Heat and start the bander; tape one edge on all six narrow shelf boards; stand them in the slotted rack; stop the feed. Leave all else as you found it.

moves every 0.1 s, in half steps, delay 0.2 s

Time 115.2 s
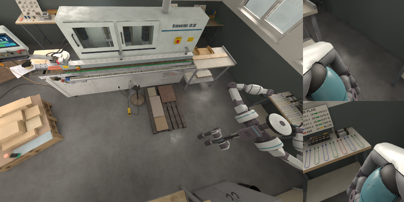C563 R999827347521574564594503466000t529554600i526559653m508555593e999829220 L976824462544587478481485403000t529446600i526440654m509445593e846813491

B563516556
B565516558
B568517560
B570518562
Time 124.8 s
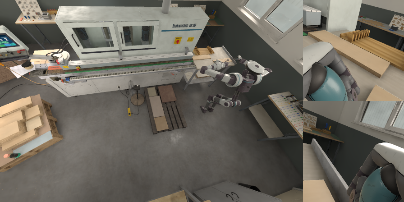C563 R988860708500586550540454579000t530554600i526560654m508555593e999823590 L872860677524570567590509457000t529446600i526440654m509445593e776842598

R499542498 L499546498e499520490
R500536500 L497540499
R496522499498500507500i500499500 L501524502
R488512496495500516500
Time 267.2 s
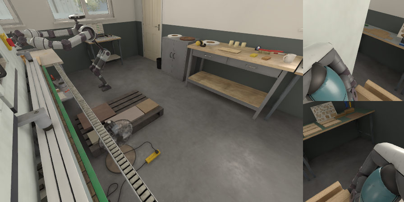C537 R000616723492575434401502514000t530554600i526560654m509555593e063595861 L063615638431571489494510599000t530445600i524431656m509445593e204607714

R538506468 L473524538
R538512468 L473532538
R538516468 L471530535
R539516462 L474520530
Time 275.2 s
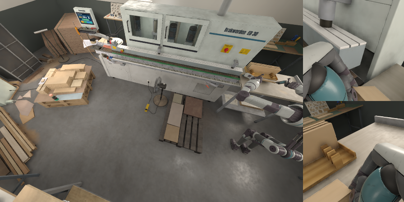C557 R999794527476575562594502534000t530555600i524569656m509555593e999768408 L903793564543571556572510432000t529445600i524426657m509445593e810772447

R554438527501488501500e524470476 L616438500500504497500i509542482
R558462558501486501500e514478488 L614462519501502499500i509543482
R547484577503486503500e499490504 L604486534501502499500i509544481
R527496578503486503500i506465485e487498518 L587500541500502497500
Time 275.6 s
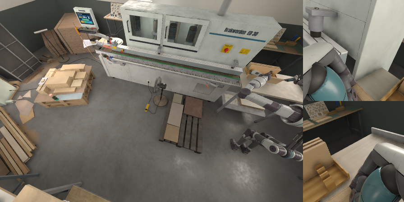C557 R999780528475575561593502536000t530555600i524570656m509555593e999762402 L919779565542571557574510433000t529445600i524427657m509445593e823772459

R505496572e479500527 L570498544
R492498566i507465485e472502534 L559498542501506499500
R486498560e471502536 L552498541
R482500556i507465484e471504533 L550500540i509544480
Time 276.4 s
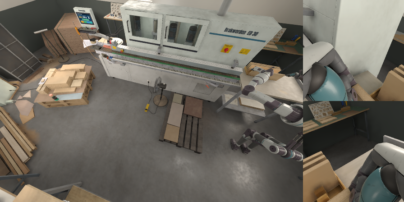C557 R999781551472575560592502540000t530555600i525564655m509555593e999761408 L932780584540571558576510436000t529445600i524428657m509445593e841774469

Ri507465482
Ri507465482 Li510545479
R459494509 L538494488
R461476508 L538474488i510545478
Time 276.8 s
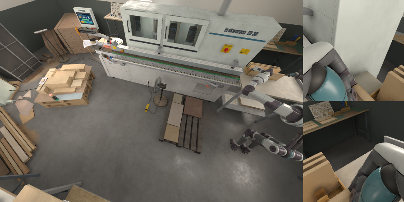C557 R999781551473575560592502540000t530555600i525563655m509555593e999761408 L932780584540571558576510436000t529445600i524428657m509445593e841774469

R462452506 L538452488
R464438513 L542436495i510546478e521474516
R467438527i507465481e477468528 L547436507
R476458554i507464481e465474539 L554456535
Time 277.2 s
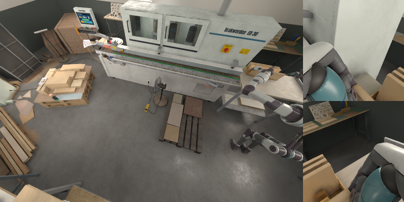C557 R999775551472575560592502540000t530555600i525563655m509555593e999758408 L932774584540571558576510436000t529445600i524429657m509445593e842771470

R484480580e452482551 L563480559i510546477
R488498594e442490558 L568496574
R488498591e439490558 L567498571
R483494573e446492548 L562494553
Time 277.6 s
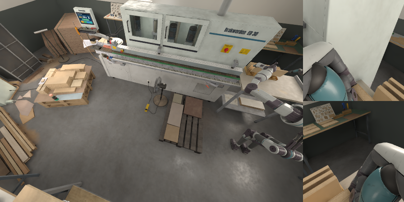C557 R999768562472575560592502540000t530555600i525562654m509555593e999754416 L936767595540571558576510436000t529445600i524429657m509445593e852767475

R476490554 L556488534
R466490532 L547490510
Ri507465481 L541492496
R458496511
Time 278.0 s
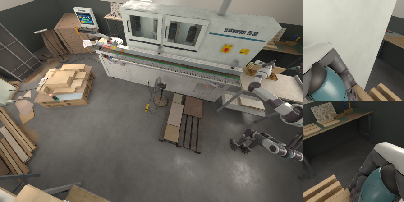C557 R999768574472575560592502540000t530555600i525562654m509555593e999752422 L941768607540571558576510435000t529445600i524429657m509445593e862765479

R459496509
L540492488
hold
hold
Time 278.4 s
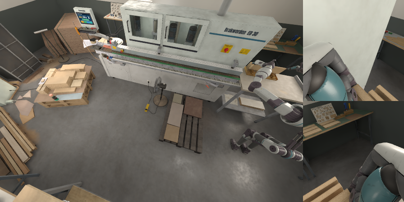C557 R999768575472575560592502540000t530555600i525561654m509555593e999753422 L940768608540571558576510436000t529445600i524429657m509445593e862765479

R459502506 L540498485
R461512505 L540504482
R461518505i507465480 L542512484
R459520509 L542516486
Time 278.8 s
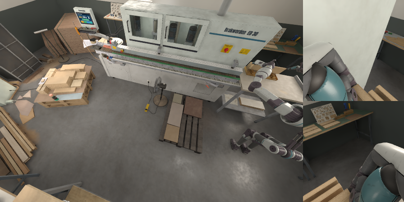C557 R999769574472575560592502540000t530555600i525561654m509555593e999753421 L941768607540571558576510436000t529445600i524429657m509445593e862766479

R459520509 L540520488
R457520509 L540518488
Ri507467481 L540508488
R455502508
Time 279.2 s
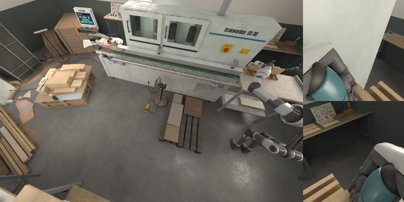C557 R999775574472575560592502540000t530555600i526559653m509555593e999756421 L941773607540571558576510436000t529445600i524429657m509445593e861768478

L540496488
Ri506468482
R457496509
R458498511 L542500489
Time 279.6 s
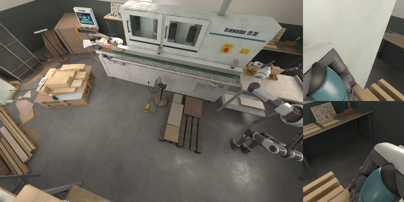C557 R999775574472575560592502540000t530555600i526560654m509555593e999757421 L941774607540571558576510436000t529445600i524429657m509445593e861769478

R460502512i506468483 L542514492
R460508515 L544528493
R458512516 L541532494
R454514515e482502514 L538526494e507508501
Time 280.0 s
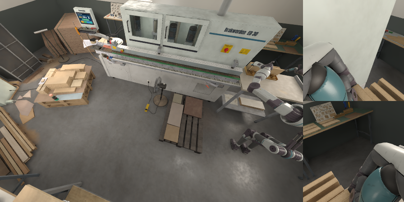C557 R999776574472575560592502540000t530555600i526561654m509555593e999757421 L941776607540571558576510436000t529445600i524429657m509445593e862771478

R450514514 L531514493
R448514513 L529502491
R452520511 L533496490
R457522509i506467482 L539494489
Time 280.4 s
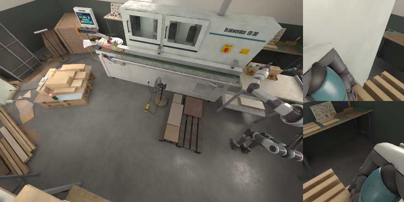C557 R999779575472575560592502540000t530555600i526561654m509555593e999758422 L940782608540571558576510436000t529445600i524429657m509445593e861772477

R459514509
Ri507466482
hold
Ri507466481
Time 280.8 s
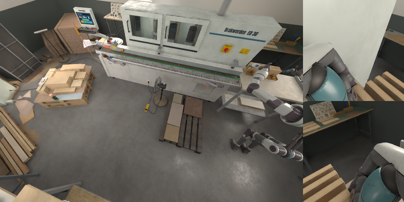C557 R999783576472575560592502540000t530555600i526560654m509555593e999760422 L940782608540571558576510436000t529445600i524429657m509445593e861772477

R461498508 L539498489
R468506509 L536506492
R475512507 L534512495
R479514508 L531514498i509544478
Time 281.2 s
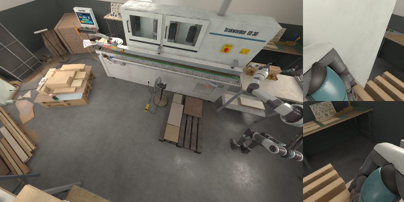C557 R999784576472575560592502540000t530555600i526560654m509555593e999760422 L940783609540571558576510436000t529445600i524430656m509445593e861772477

R483510509 L526514501
R493508510i506469482 L516514509i508538480
R505506512e497496503 L509512517i508536480
R515504511i505475485 L502508518
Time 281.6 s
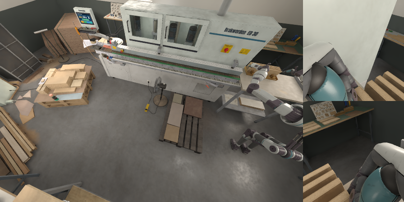C557 R999785576471574560591502541000t530554600i527555652m509555593e999762421 L939784610541570558575510435000t529445600i526440654m509445593e861773477

R519496506 L499502516
R520486502t500502499 L495490512i506526482
R517466496i503484490 L493468505i505521486e496480502
R508438488i500502502 L494434492t501498499i504518488e490464505
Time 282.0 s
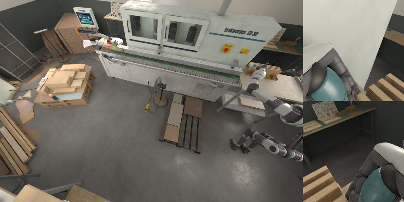C557 R999785578470574560591502542000t530552601i529543646m509555593e999761421 L936785614543570557574509433000t529449601i529456647m509445593e861773477

R494418471t500502500i498509504 L494414471t500498500i504513491
R480420442i499508503e538468470 L486418441t500498500i502508495
R479442425i498504501e550476456 L483440426i499492504
R496468427 L499466429494504500500i498489505
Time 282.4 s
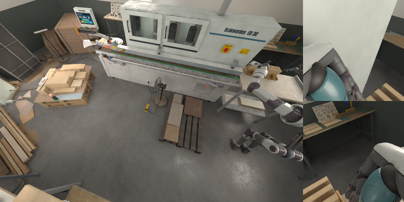C557 R999773574470574560591502542000t529551601i528554652m509555593e999755418 L936772611543570557574510433000t529449601i529458645m509445593e857767477

R519492434499500501500i499503501 L522488437487510502500i498489505
R536504427499502501500 L539498433483514504500t500499499i498492503
R542504414499504501500i499503501 L547498421482514505500i499495502e487488496
R543498404t500502499 L546494410480516504500t501498499e487486496
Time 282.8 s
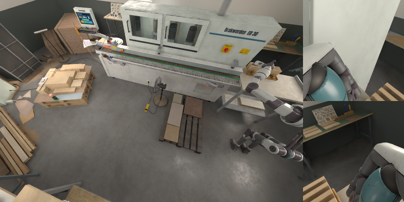C557 R999767557471574561591502541000t530552601i527557653m509555593e999755407 L937766594545574551570507429000t529447601i527445651m509445593e850766475

R540494402499502501500t500502499 L545490406480516504500i500500501e491488498
R542496403497502500500t500502499 L545492408480516504500e497490500
R542502406497504500500 L546496413480516504500e503490503
R543502407 L548498414479518503500i500499500e503490503
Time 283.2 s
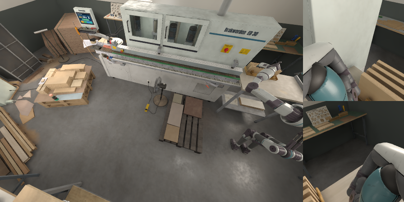C557 R999766537473574562592502539000t529553600i526559653m509555593e999756390 L947765575547580537562499422000t530445600i526442653m509445593e848764474

R543500404499502501500 L549496412479518503500i500499500
R543498401499502501500e539494406 L546494413480516504500i500499500
R543498404499504501500e536490403 L541494421483514504500i500501500
R541498410 L532496440486512504500i500500501
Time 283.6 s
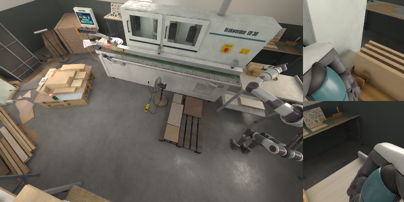C557 R999766520474574562593502537000t529554600i526559653m509555593e999756371 L955765559549584522554491416000t530445600i526441653m509445593e849762475

R535500419497502500500 L522500461489508503500
R526500438 L510500482493504502500
R518502459
R509500481
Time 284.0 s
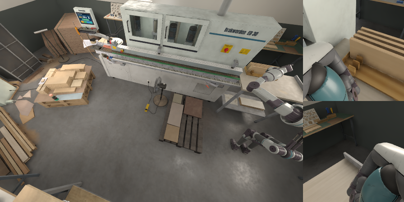C557 R999765501475574562594502534000t529554600i526559654m509555593e999755354 L961764547548587512548486414000t530445600i526440654m509445593e851762476

hold
L500500500
R499500501500502500500
R500500500
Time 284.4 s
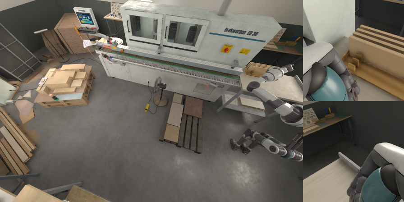C557 R999765498475574562594503535000t529554600i526559654m509555593e999755351 L961764547548587512548485414000t530445600i526440654m509445593e852762476

hold
hold
B498502502
B496504506
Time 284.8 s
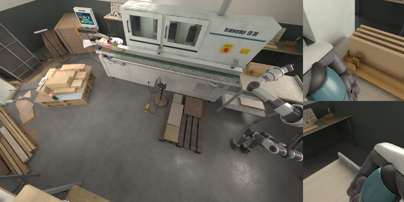C557 R999765498475574562594503534000t529554600i526559654m509555593e999755351 L961764547548587512548485414000t530445600i526440654m509445593e852762476

B494506510
B493508513
B491511516
B489514520
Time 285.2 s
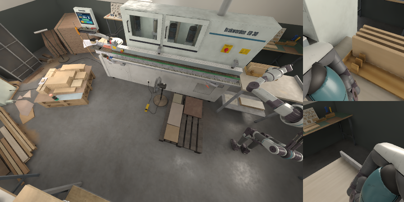C557 R999766500474574562593503536000t529554600i526559654m509555593e999755354 L955764546547587513550485415000t530445600i526440654m509445593e845762472

B487516523
B485517526
B482519529
B480521533
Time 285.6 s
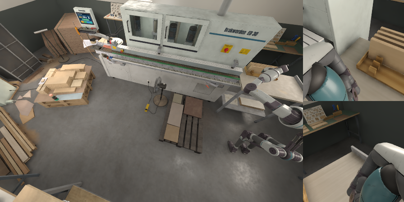C557 R999766505470574560591503541000t529554600i526559654m509555593e999755362 L935764544547587515555485418000t530445600i526440654m509445593e828762463

B479524536
B478526538
B476527541
B474528544
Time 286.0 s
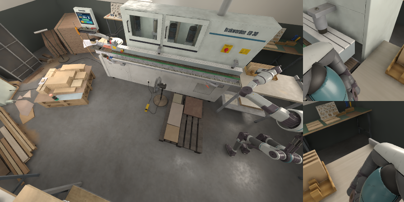C557 R999766511465574557587503550000t529554600i526559654m509555593e999755373 L903764538545587520563485423000t530445600i526440654m509445593e803762447

B472530547
B471532548
B470533550
B469534553
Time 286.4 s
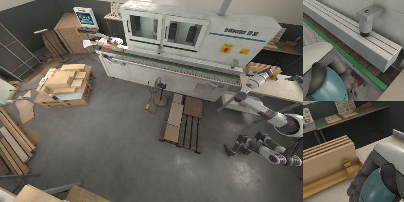C557 R986766515457574551578503562000t529554600i526559654m509555593e999755385 L855764523542587526573485433000t530445600i526440654m509445593e774762421

B467535555
B466537556
B465538558
B465538559
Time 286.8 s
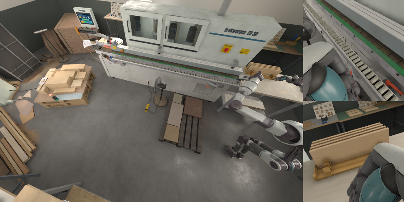C557 R944766513450574545569503572000t529554600i526559654m509555593e999755395 L814764503538587531581485444000t530445600i526440654m509445593e743762386

B464538560
B463539561
B463540562
B463540563
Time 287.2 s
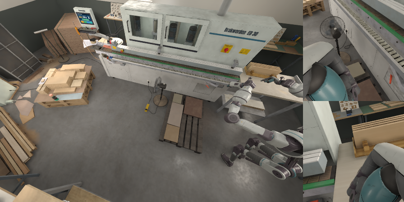C557 R892766502444574536556503583000t529554600i526559654m509555593e998755401 L766764470532587537590485459000t530445600i526440654m509445593e716762342

B462540563
B462541563
B462541562
B462540562
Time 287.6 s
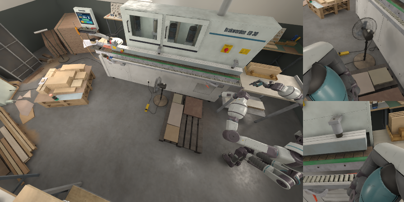C557 R840766481438574525540503592000t529554600i526559654m509555593e962755401 L722764427525587543596485476000t530445600i526440654m509445593e696762292

B463540562
B463539562
B464539561
B464538559
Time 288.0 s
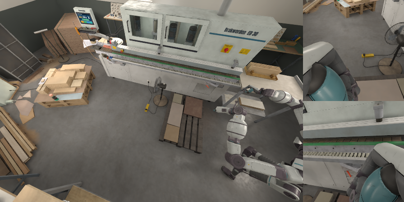C557 R794765452435574513523503597000t529554600i526559654m509555593e928755394 L687764377517587546599485493000t530445600i526440654m509445593e685762240

B465538558
B466537557
B467536555
B468534553
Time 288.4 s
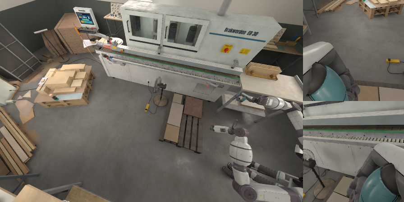C557 R755766416433574502506503600000t529554600i526559654m509555593e898755383 L662764324508587549598485510000t530445600i526440654m509445593e684762189

B469533551
B471532550
B472531547
B474529545
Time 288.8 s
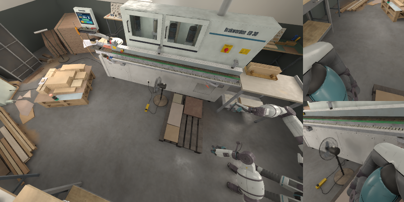C557 R726766379434574492491503600000t529554600i526559654m509555593e873755368 L649764274501587549596485525000t530445600i526440654m509445593e690762145

B475528542
B477526539
B479524536
B481522534
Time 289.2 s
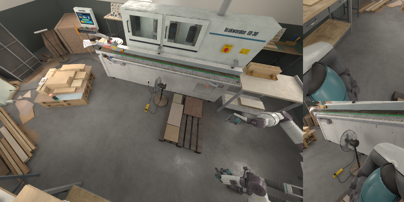C557 R706765345435574484478503598000t529554600i526559654m509555593e854755354 L643764231495587549592485537000t530445600i526440654m509445593e700762110

B482520531
B484518527
B486516524
B488514521
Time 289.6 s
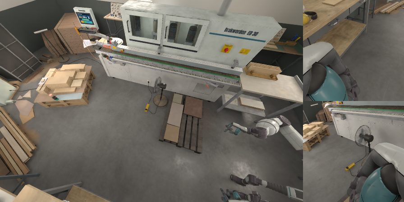C557 R694765318437574478469503595000t529554600i526559654m509555593e841755342 L642764199490587548588485545000t530445600i526440654m509445593e710762085

B490512517
B492509514
B494507511
B496504507
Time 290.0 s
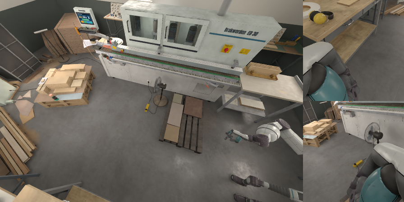C557 R689765302438574474464502593000t529554600i526559654m509555593e834755334 L643764179487587548585485550000t530445600i526440654m509445593e717762071

B498502503
hold
hold
hold
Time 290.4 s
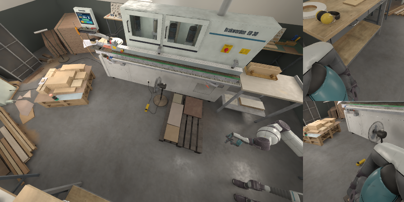C557 R687765297439574473462502593000t529554600i526559654m509555593e832755332 L644764174486587547584485552000t530445600i526440654m509445593e719762067

hold
hold
hold
B503500500
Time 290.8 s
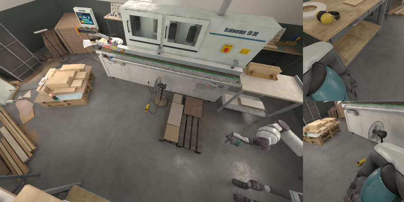C557 R687765297439574473462503592000t529554600i526559654m509555593e833755332 L644764174486587547584485552000t530445600i526440654m509445593e719762067

B508500500
B513500500
B517500500
B522500500
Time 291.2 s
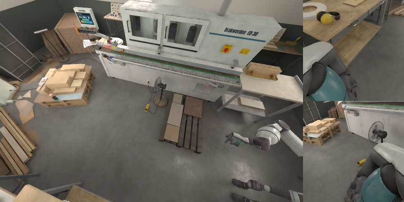C557 R686765297439574473462502593000t529554600i526559654m509555593e830755333 L643763174486587547584485552000t530445600i526440654m509445593e717762068

B527500499
B532500499
B536500499
B540500500
